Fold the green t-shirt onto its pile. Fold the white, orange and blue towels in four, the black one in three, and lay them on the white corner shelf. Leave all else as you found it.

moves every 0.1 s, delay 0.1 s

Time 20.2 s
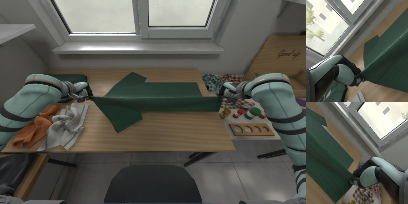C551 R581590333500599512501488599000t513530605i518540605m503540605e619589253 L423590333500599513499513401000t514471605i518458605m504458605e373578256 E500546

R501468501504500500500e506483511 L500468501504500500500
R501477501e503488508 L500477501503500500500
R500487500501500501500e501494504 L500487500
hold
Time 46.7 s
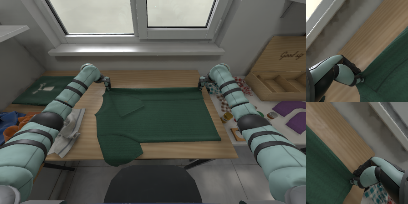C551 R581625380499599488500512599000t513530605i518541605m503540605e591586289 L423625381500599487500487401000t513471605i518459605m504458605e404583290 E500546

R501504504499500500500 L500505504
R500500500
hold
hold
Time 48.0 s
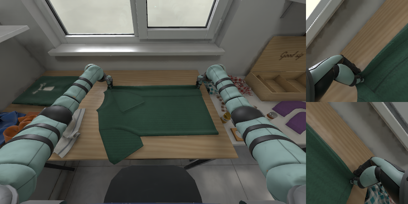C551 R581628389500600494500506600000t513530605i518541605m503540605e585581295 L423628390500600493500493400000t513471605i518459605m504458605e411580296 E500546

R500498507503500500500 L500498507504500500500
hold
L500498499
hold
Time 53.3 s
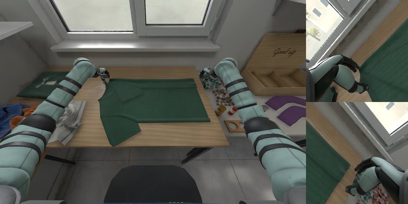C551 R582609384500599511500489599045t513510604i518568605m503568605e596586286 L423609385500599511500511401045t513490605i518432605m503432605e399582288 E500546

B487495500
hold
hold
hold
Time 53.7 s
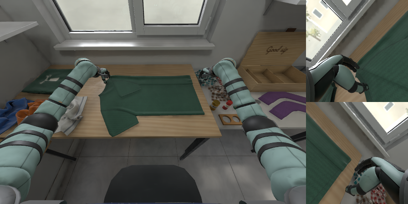C551 R581610386500599511500489599045t513510604i518568605m503568605e594586288 L423610386500599510500510401045t513490605i518432605m503432605e399582290 E500546

hold
hold
hold
hold
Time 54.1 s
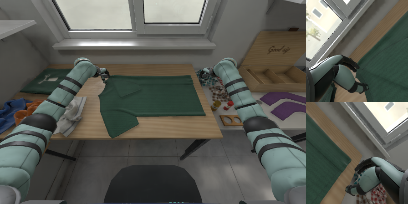C551 R581609385500599511500489599045t513510604i518568605m503568605e595586287 L423609385500599511500511401045t513490605i518432605m503432605e399582288 E500546

hold
hold
R499498492t500503500i500498500m500498500 L503498490t500497500i500502500m500502500
R498497484500500500500t500506500i500495500m500495500 L507497481500500500500t500495500i500505500m500505500
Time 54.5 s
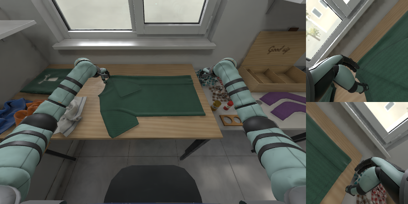C551 R581610385500599510500490599045t513510604i518568605m503568605e595586286 L423610385500599510500510401045t513490605i518432605m503432605e399582288 E500546

R497497477499500500500 L510498473499500500500t500495500i500505500
R497499473i500498500m500499500 L512499467498500500500t500496500i500503500m500501500
R496500469498500500500t501516497i500490499m500495499 L515499462498500500500t501483497i500510499m500505499
R495500466t500503500i500498500m500499500 L517500458498500500500t500496499i500503500m500502500
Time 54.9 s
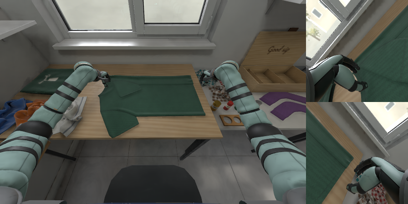C551 R580610376500600510500490600036t513515604i517564605m503564605e599590281 L427610375500600510500510400036t513485605i518436605m503436605e395585282 E500546

R495501466498500501500t501514497i500490498m500494499 L517500455497500500500t500503500i500499500m500501500
R495501466497500501500t499493501i500504501m500501501 L517500454
R495501467497500500500 L516501454497500499500m500499500
R495502469497500500500 L516502455
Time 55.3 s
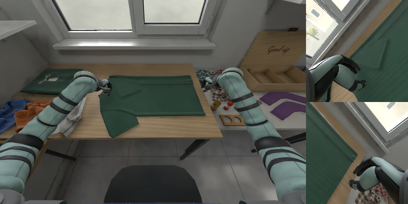C551 R578611362500600507501493600020t513526603i517557604m503560605e604594271 L434610356499600508500508400031t513482604i518438605m503438605e389589273 E500546

R496503471497500500500 L515502455497501500500
R496504472497500500500 L514503454496501500500
R496505473497500501500 L514504453496500500500
R497505475497500501500 L513504454497500500500
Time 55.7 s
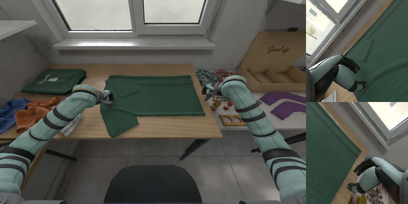C551 R576612349501600504501496600033t512517604i518562606m503563605e608597263 L441612335500600504499504400034t513484604i518437605m503438605e386592265 E500546

R497508477497500500500 L512507455497500500500
R498512480 L510512456
R498516485 L507518464
R498519490 L505522472
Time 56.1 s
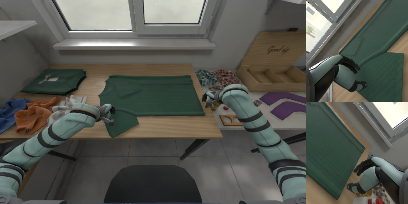C551 R575617339500600501501499600033t512517604i518562606m503563605e610599255 L446615316500600501500501400034t513484604i518437605m503438605e384595257 E500546

R499517493 L504520479
R500512495 L503515486
R500506497 L501508493
hold
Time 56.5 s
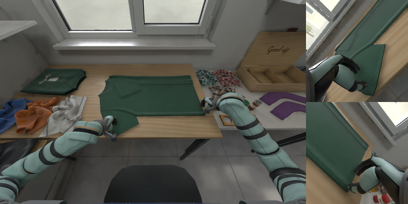C551 R574624336500600500501500600033t512517604i518562606m503563605e609602251 L448624306500600501500501400034t513484604i518437605m503438605e384599248 E500546

hold
hold
R500500498 L499500499
R500501496e497504498 L498501499
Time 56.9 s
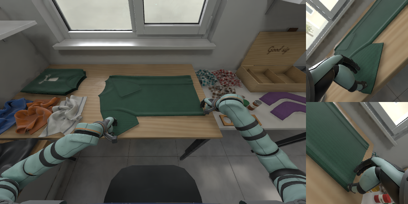C551 R574625335500600500501500600033t512517604i518562606m503563605e609602250 L448625306500600500499500400034t513484604i518437605m503438605e384600248 E500546

R499503495 L497503499
R499505495 L496506500
R499507496 L497507500
R500507498 L499507499
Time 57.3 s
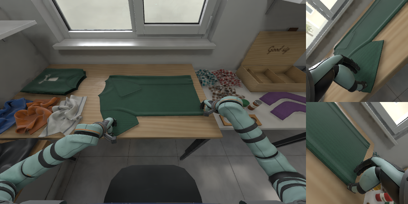C551 R574627334500600500501500600033t512517604i518562606m503563605e609604248 L447627306500600500500500400034t513484604i518437605m503438605e383599246 E500546

R500505499 L500505499
R500504499 L500504499
hold
hold
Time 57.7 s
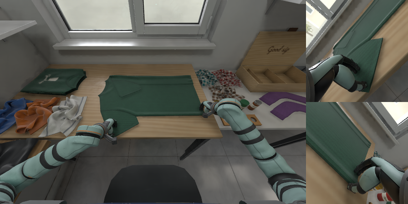C551 R574630334500600501501499600033t512517604i517562606m503563605e608605247 L446630306500600501500501400034t513484604i518437605m503438605e383599245 E500546

hold
R500501500499500500500t501505500i500494500m500495500 L500501501t500495500i500504500m500504500
R500501501 L500501501
R500501501t500505500i500494500m500495500 L500501502i500504500m500504500
R500501501t500504500i500493499m500495500 L500501502t500496500i500504500m500504500
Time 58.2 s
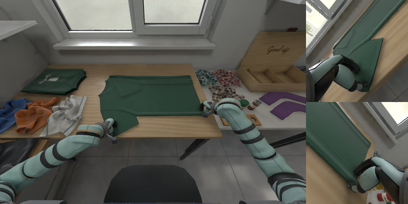C551 R574630334500600501501499600027t513520604i517560606m503560605e608605248 L446630307500600500500500400030t513482604i518440605m503440605e383599246 E500546

R500501501t500504500i500493499m500495500 L500501502t500496500i500504500m500504500
R500501501i500494500m500495500 Lt500496500i500504500m500504500
Rt500504500i500495500m500496500 L500501501t500495500i500504500m500504500
R499501500i500495500m500496500 L500501502t500495500i500504500m500504500
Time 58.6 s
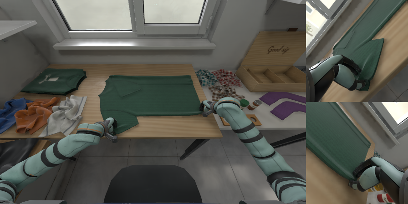C551 R574630335500600501501499600017t513524604i518553605m503554605e608605248 L446630308500600500499500400023t513480604i518444605m503445605e383599246 E500546

R500501501t500504500i500494500m500496500 L500501502t500495500i500504500m500504500
R500501501t500504500i500494500m500496500 L500501501t500495500i500504500m500504500
R500501501t500504500i500494499m500496500 L500501501t500494500i500504500m500504500
Rt500505500i500493499m500496500 L500501502t500494500i500505500m500504500
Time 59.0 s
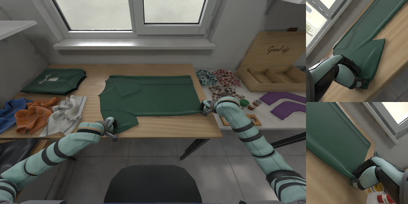C551 R574630336500600500501500600008t513528605i518548606m503549605e607604249 L446630309500600500499500400015t512476605i518449605m503449605e383599247 E500546

R500501500t500505500i500493499m500496500 L500501502t500494499i500505500m500504500
R500501501t500506499i500499499m500496500 L500501502t500493499i500505500m500505500
Rt500508499i500500499m500495500 Lt500493500i500505500m500505500
Rt500503499m500495500 Li500505500m500505500
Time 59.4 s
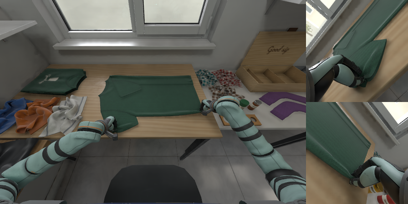C551 R574630337500600500501500600002t513529605i518543606m503545605e607604250 L446630310500600500499500400005t512471605i518454606m503454605e384599248 E500546

Rm500495500 Lt500494500i500506499m500505500
Rt501519494i499487495m501496498 Lt500499499i500506498m500506500
Rt504533485i497479489m501492495 L500502499t501489497i499506498m500503499
Rt506543474i495473483m501489492 Lt503473489i497516493m501508495
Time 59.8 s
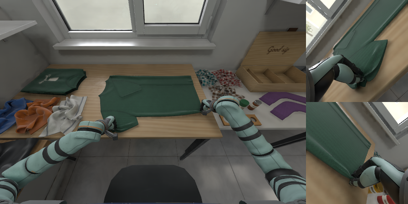C551 R574630337500600500501500600001t513528606i519542605m503541605e607604250 L446629310500600500500500400000t512469606i518458606m503458606e384599248 E500546

Ri494475484 Lt505460478i496523487m501512492
Lt506457474i496527484m501513492
Lm501513492
Rm501488493
Ri495475484
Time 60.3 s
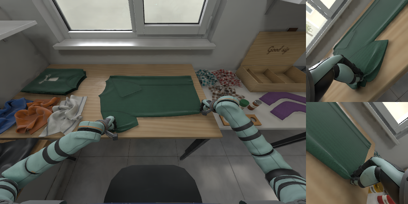C551 R574630337500600500501500600000t511531605i518540605m503542604e607604250 L446630310500600501499501400000t512468605i518458605m504459605e384599248 E500546

hold
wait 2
R500498501 L500496503
R500495502 L500489506
R500492503499500500500t508541475 L500481510t506458474m502513492
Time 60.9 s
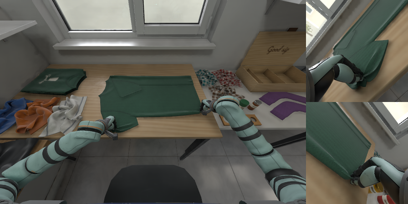C551 R574630337500600500501500600000t511531605i518540605m503542605e607604250 L446629310500600500499500400000t512467605i518458606m503460605e384599248 E500546

R500488504 L500475512500500500500
R500486505 L500471515t507458474
R500486506499500500500 L500469518i496528483
R500486507 L500468521
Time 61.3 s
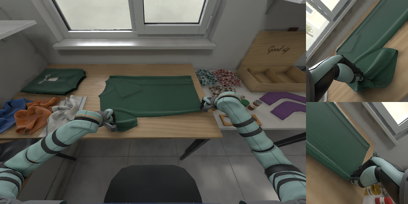C551 R574625339500600499501501600000t511531605i518540605m503542605e608602253 L446619316500600500500500400000t512466605i518457606m503460605e384597256 E500546

R500486509499500500500 L500468523
R500487509499500500500 L500470523
R500488508498500500500 L500471524
R500488509 L500472526
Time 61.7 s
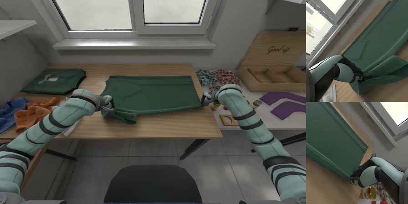C551 R574620343500600497501503600000t511531605i518540605m503542605e608600259 L447606326500600500499500400000t511464605i519457606m503460605e386590268 E500546

R500489510499500500500 L500475528
R500491511498500500500 L500478530
R500492512 L500481531
R500493512499500500500 L500485533
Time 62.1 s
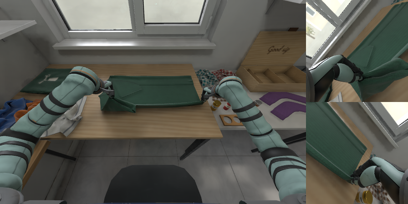C551 R574616348500600494501506600000t511531605i518540605m503542605e607596266 L447595339500600500500500400000t511464605i519457606m503460605e389582279 E500546

R500494512498500500500 L500489535
R500496513498500500500 L500495535e520501516
R500499513498500500500 L500502535
R500501512 L500507535
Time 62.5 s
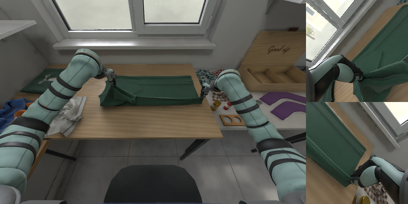C551 R574614353500600491501509600000t511531605i518540605m503542605e604594272 L447591355500600499499499400000t511464605i519457606m503460605e396580287 E500546

R499503512499500500500 L499511534
R499504512498500500500 L499516532
R500506511 L500521530
R500507510499500500500 L500523528
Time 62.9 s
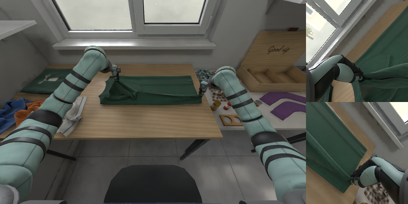C551 R574616359500599487501513599000t511531605i518540605m503542605e601592276 L447596371500600499499499400000t511464605i519457606m503460605e404580293 E500546

R500508509 L500525526
R500508508499500499500 L500526524
R500509507 L500528522
R500509508499500500500 L500529522
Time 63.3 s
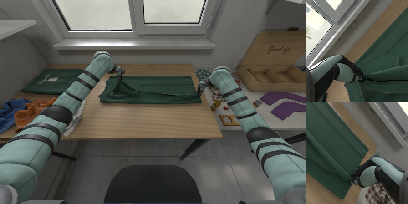C551 R574620364500599485500515599000t511531605i518540605m503542605e598592280 L447607383500600499499499400000t511464605i519457606m503460605e412580296 E500546

R500509507 L499529521
R500509506499500500500 L499527517
R500508505 L500524514
R499505503 L500519510
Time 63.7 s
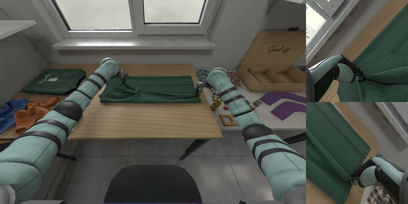C551 R574625367500599483500517599000t511531605i518540605m503542604e595592282 L447620393500600499499499400000t511464605i519457606m503460605e421579300 E500546

R500503502 L499514506
L499507502
hold
hold
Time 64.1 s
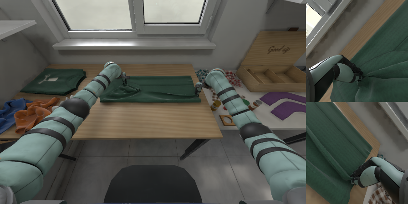C551 R574628369500599483500517599000t511531605i518540605m503542604e594592283 L447627397500600500499500400000t511464605i519457606m503460605e427577302 E500546

hold
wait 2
L499498497
hold
hold
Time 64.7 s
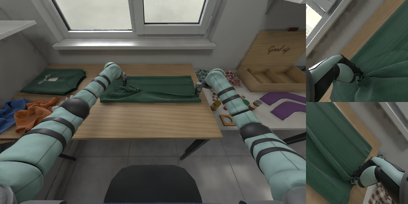C551 R574628369500599483500517599000t511531605i518540605m503542604e594592283 L447627397500600500499500400000t511464605i519457606m503460605e426578302 E500546

hold
Ri495475484
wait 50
R499498501t507537478i496478486m501490494 L500497502502500500500t507465478i496526485m502510493
R499498503t504519492i499495497m500503499 L500496505504500500500t504485492i498509495m501497498
R500498504t502492499i501519502m500516501 L500496505505500500500t502513500i499486500m500482501
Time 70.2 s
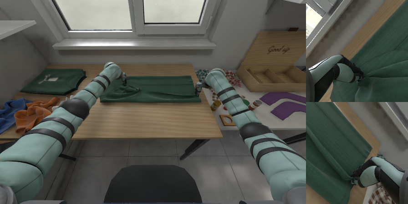C551 R574627369500599483500517599000t511531605i518540605m503542604e594591283 L447627397500600501500501400000t511464605i519457606m503460605e427577302 E500546

R500498504t502479500i501527501m500520501 L500497505504500500500t501525500i499478500m501478501
R499498504t502474500i499526499m500523500 L499497504503500500500t502529500i499477499m501480500
R499498504502500500500t500482500i498516498m500514500 L500497502503500500500t500518500i500485499m501486499
R499498504t500494500i498505499m500506500 L500498502504500500500t500507500m500493500
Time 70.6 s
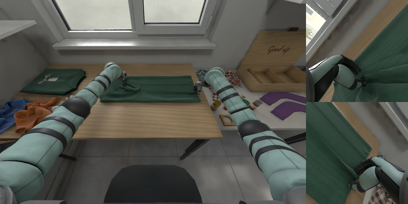C551 R574627372500599483500517599034t513516605i519564606m503562605e592590285 L447626400500600507499507400033t513483605i517438606m503439606e428577302 E500546

R499498504502500500500 L500498503504500500500t500501500i500499500
R500497505503500500500 L500498503503500500500
R500497506503500500500t500501500i500499500 L500497504503500500500
R500497507503500500500 L499496504504500500500
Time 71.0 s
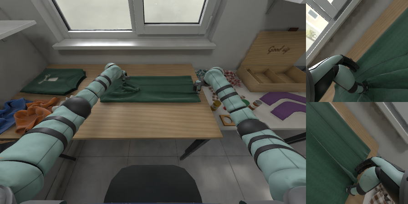C551 R574627374500599486500514599046t513510605i517569605m503568605e592590286 L447626403500599512499512401046t513490604i517432605m503432605e429576303 E500546

R500496507503500500500 L499495504505500500500
R499493507503500500500 L499492504505500500500
R499490506504500500500 L500489504505500500500
R500484504505500500500 L500485501504500500500
